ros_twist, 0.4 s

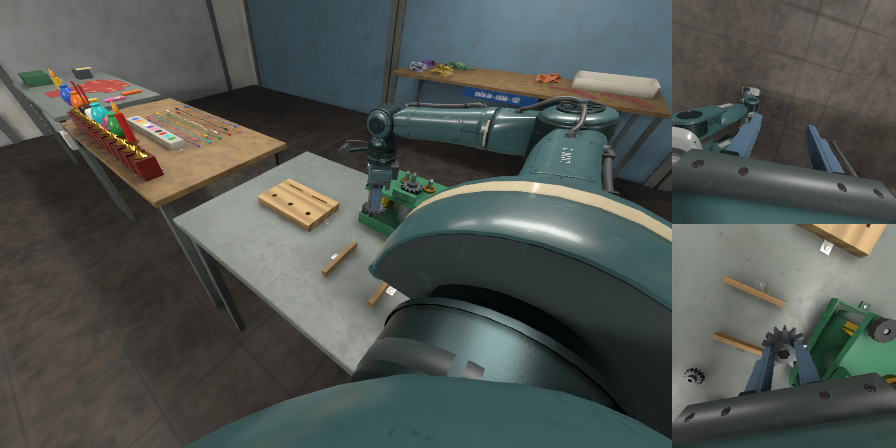R 341 -554 978, 0 2 -100, 58 -82 -2, 29. L 299 381 1149, 0 1 -100, 100 2 0, 60. Base. Head -52 41. Camera 82 -66 1380, 47 -59 -66, -78 -62 0

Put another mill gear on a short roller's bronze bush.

right_twist: {linear: {x: 0.023, y: -0.119, z: 0.162}, angular: {x: 0.00, y: 0.00, z: 0.00}}
right_gripper: {position: 0.000}
left_twist: {linear: {x: 0.000, y: 0.000, z: 0.000}, angular: {x: 0.00, y: 0.00, z: 0.00}}
left_gripper: {position: 0.060}
cmd_vel: {linear: {x: 0.000, y: 0.000}, angular: {z: 0.000}}
head: {pan: 0.00, tilt: 0.00}
